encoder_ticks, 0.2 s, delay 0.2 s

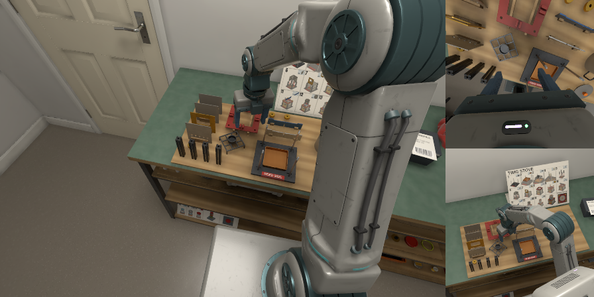R joints -13 23 10 108 -5 49 4, 497 171 171, 0 0 -100, 37 -93 0, 77. Torso joints 528. Camera -5 164 709, 57 11 -81, 19 -98 0
1896,2306,2161,3282,1989,2609,2098,77,528

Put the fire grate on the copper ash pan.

1844,2424,2181,3231,1937,2545,2064,63,528
